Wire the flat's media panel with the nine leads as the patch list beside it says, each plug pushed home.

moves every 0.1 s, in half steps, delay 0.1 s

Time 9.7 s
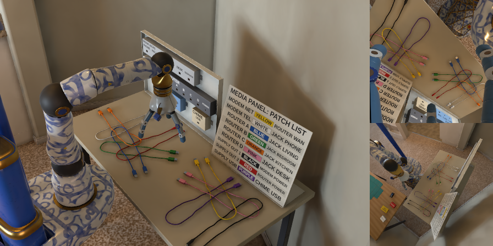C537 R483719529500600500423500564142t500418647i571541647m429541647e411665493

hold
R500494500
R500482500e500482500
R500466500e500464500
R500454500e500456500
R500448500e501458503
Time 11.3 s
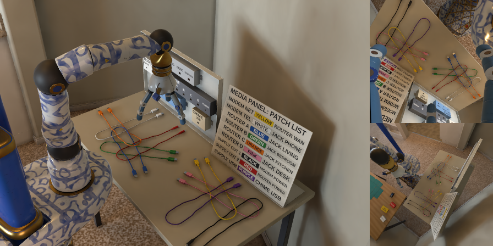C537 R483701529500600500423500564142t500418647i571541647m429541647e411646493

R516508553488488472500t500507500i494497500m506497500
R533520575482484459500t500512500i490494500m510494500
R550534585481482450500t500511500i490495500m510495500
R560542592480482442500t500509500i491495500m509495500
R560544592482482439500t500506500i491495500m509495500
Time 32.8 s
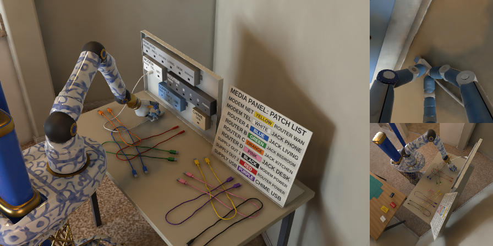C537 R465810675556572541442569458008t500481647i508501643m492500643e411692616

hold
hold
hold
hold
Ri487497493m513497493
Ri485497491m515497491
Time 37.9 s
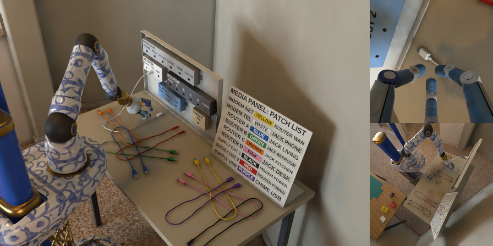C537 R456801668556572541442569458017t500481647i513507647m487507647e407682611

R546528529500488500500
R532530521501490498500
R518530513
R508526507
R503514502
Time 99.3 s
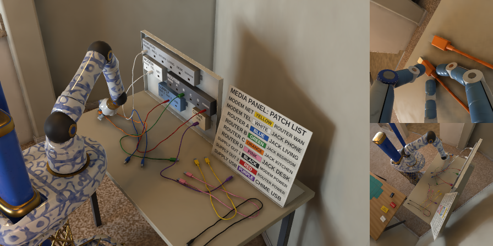C537 R398810679455572553546569445021t500481647i516508646m484507646e418690613

Ri501504502m500505501
Ri501507503m500508502
Ri491500501m509501501
Ri485495493m514496494
hold
Ri490496493m509497494
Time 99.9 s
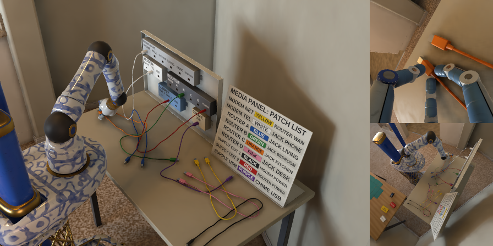C537 R398810679455572553546569445013t500481647i510506646m490506646e418691613

Ri491498495m507499496
Rm507500497
Ri490498495
hold
hold
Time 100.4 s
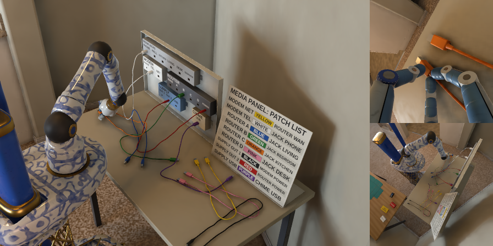C537 R398811679455572553546569445009t500481647i508504643m491504644e418691613

hold
Ri487493491m513494491
hold
Ri487494491
Ri488498493m513498493
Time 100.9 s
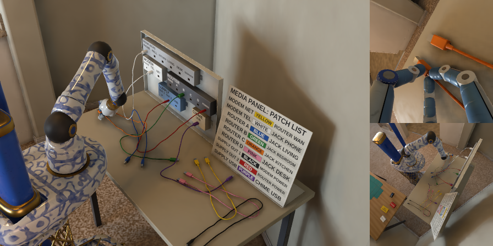C537 R398811679455572553546569445008t500480647i507500642m491501642e418691613

Rt500501499
Rt500502499
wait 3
R498468499503502499500
R499436497503506499500
R511414488503512499500
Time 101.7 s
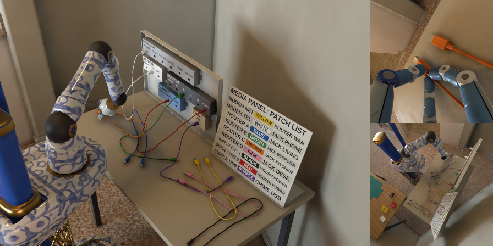C537 R398808679456572554546570445008t500481646i507500642m490501642e418689612

R527406481501518498500
R551412467498530499500
R572426456496542500500
R585436450495548501500
R587442446495550501500
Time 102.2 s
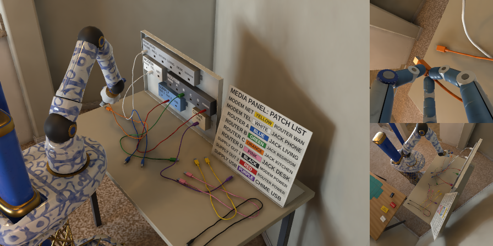C537 R409785672471572563532569435008t500481646i507500642m491501642e415667597

R591444447496550500500
R590446448496550500500
R594448450497550501500
R595452451499550502500
R597456452500550500500
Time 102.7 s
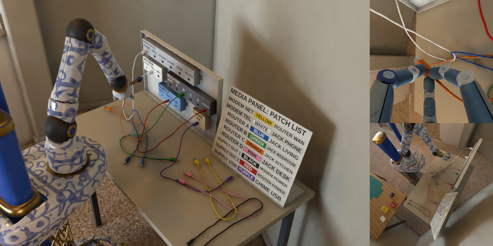C537 R434769658501574567498567426008t500481646i507500642m491501642e411653580

R601458454502550501500
R604462456503550502500
R606466460506548501500
R611468460508548502500
R613472461508548502500
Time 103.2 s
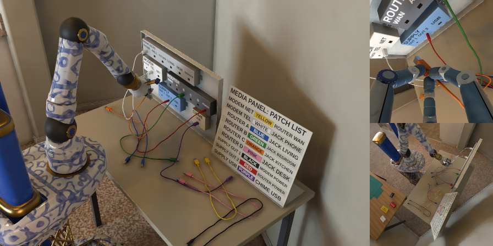C537 R462759645530572562464569437008t500481646i507500642m491501642e409649570

R613482464508546502500
R608496470510540503500
R586524483505530503500
R564550498501520505500
R539560509499512506500
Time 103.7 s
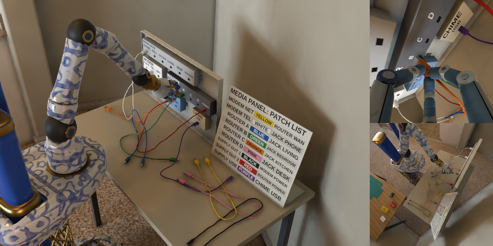C537 R490757636549570552442571460008t500481646i507500642m491501642e415652573

R523556509497506505500
R509532505
R501510503
hold
R500500500
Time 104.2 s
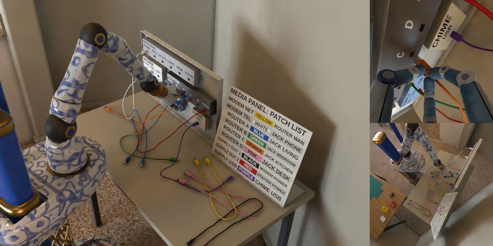C537 R496768638549572549437568463008t500481646i507500642m491501642e421658582

hold
hold
R506500506502502501500
R513502510
R513502510502502501500
R510500506
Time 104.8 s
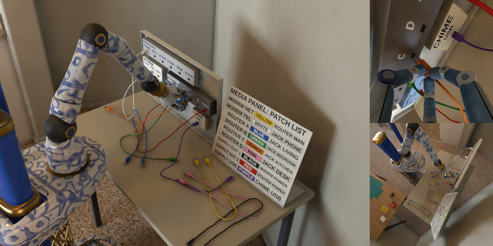C537 R497768639549572549436568464008t500481646i507500642m491501642e422659582

R509496505
R509496505
R509498508
R513498510t500499501
R516496512
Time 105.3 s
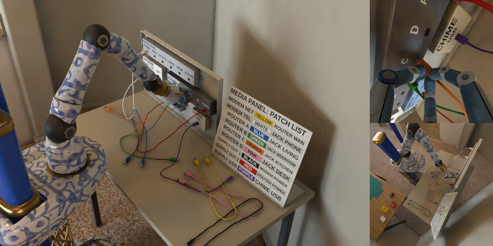C537 R499768641549572549436568464007t500482646i506501641m491502643e424660582

R517494510
R520498514i489495493m513494492
R520500514i490493493
R516500512i489494493m513494492
R513500510
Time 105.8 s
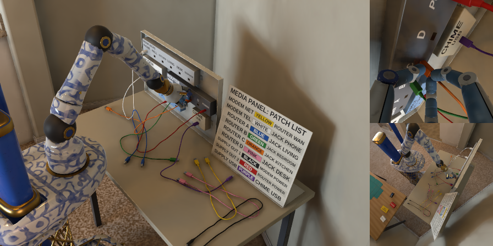C537 R502767642549573548436567464009t500481647i506505641m490505643e426661581

hold
hold
Ri506504499m494504499
hold
Ri507503499m493503499
Ri510500500m493502498
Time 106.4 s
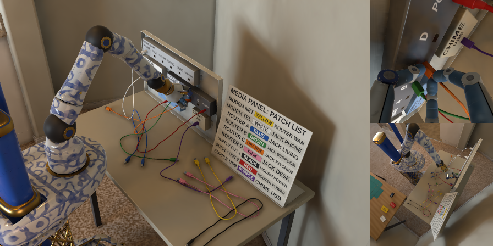C537 R503767643549572549436568464014t500481647i507509639m488508642e427661581

Ri514499503m494502500
Ri514501505m498501502
Ri503501504m501500503
Rt500500499i497501502
Ri495500502m502499502
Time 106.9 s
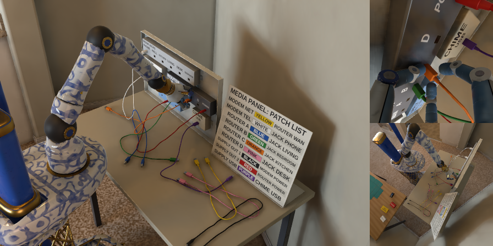C537 R503767643549572549436568464027t500481647i522510643m481511643e427661582

Ri496499502m501499502
Rm501499502
Rt500500501i499499502
R498496499
R486478488497500501500i500500501m500500501
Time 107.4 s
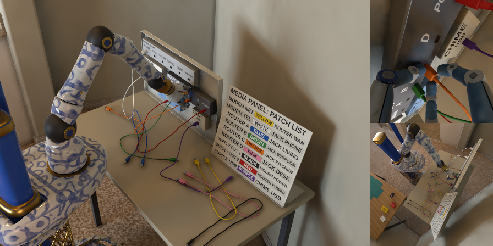C537 R503767643549572549436568464022t500481646i516510646m483510646e427661582

R471456474495500504500
R452446459489500507500
R441446447482502511500
R432462438477516516500
R425486434472532521500
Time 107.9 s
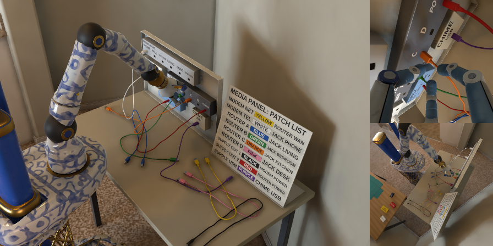C537 R494756635546578543432562460022t500481647i516510646m483510647e422652567

R427510439474544517500
R437528445478554510500
R448548447478558499500
R457566450478556487500e482522575
R465584452483544478500
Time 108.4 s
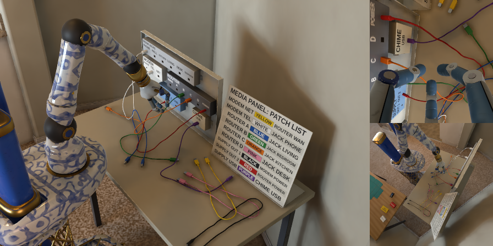C537 R476760617548588506414548482022t500481647i516510646m483510647e412648567

R473598452487532474500
R476602449499524474500
R477600448508518474500
R481590452514514480500
R489580463514510487500
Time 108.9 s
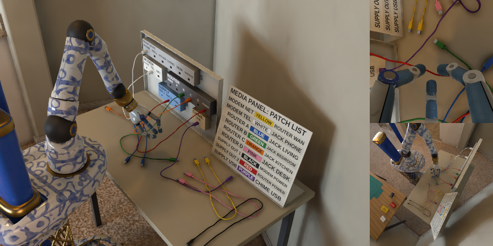C537 R469785603564575485424565504022t500481647i516510646m483510647e408661593

R500568477510508494500
R507554488506506497500
R507530495503504499500
R501510498
hold
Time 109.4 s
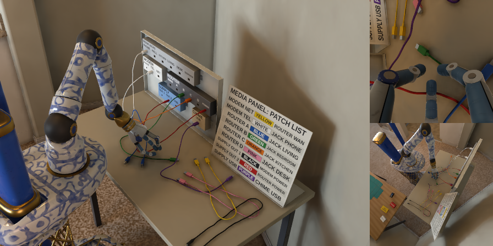C537 R470801598568572486430570515022t500481647i516510646m483510647e412676606

hold
R533506491500494500500
R563516483500488500500
R567526481500488500500
R552530486500490500500
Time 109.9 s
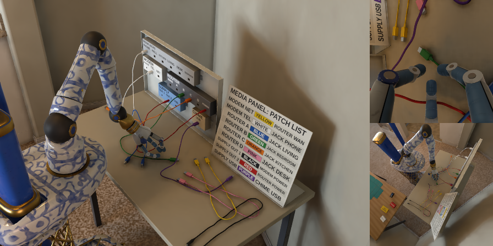C537 R476803596568572489429569511022t500481647i516510646m483510647e417678605

R530530492
R514526496
R504514498
R500506500i501502501
R502504501500498500500i502505502m499506501
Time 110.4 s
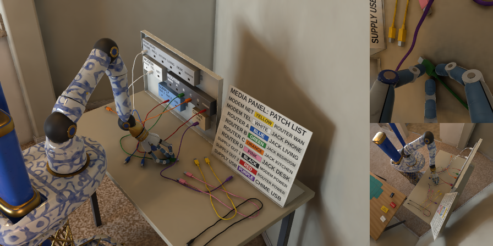C537 R483810594569572492429569508020t500481647i516507646m484507646e426684606

Ri503508503m499509502
Ri503511504m498512503
R501504498i491501500m510502500
Ri485495493m514496494
hold
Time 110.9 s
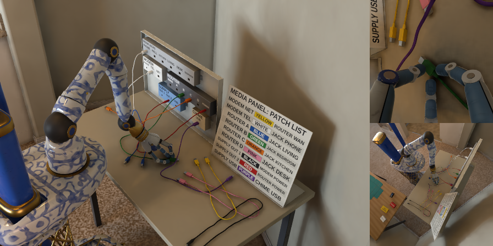C537 R483809594569572492429570508019t500481647i515508646m485508646e426684605

Ri493498495m505499497
Ri492500497m504502499
Ri492500496
hold
hold
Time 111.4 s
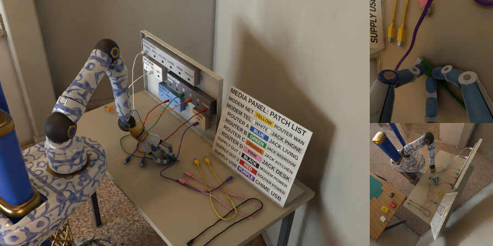C537 R484810594569572492428569508010t500481647i508505644m491505644e426685606

hold
hold
Ri488492491m513493491
hold
Ri488493492
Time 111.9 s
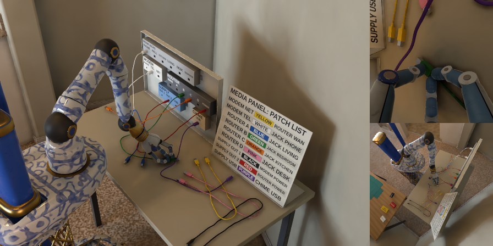C537 R483810594569572492428569508008t500481647i507502642m491504644e426685606

Rt500500499i489498494m513497493
Ri489500495
Rt500501498i490500495
hold
hold
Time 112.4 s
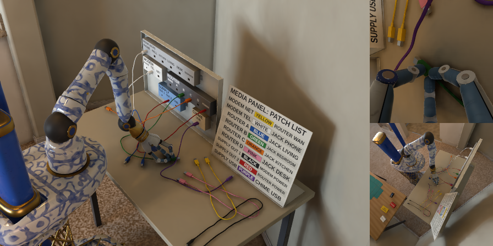C537 R483810594569572492428569508008t500481646i507500641m491502643e427685606

hold
Rt500500501i488497494m511497495
Ri485497490m515496491
hold
Rt500500501i486498491
hold
